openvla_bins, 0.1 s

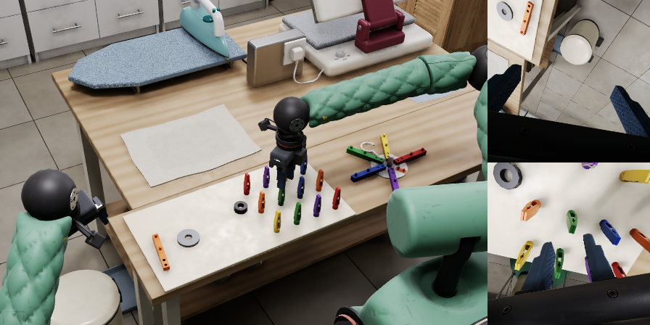R 109 44 1654, -2 76 65, 52 -55 65, 36. L -324 144 1235, -2 43 90, -78 56 -29, 110. Base. Camera 1214, 3 -76 -65

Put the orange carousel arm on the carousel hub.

110 134 120 129 103 105 83 128 128 128 128 128 128 255 128 128 128
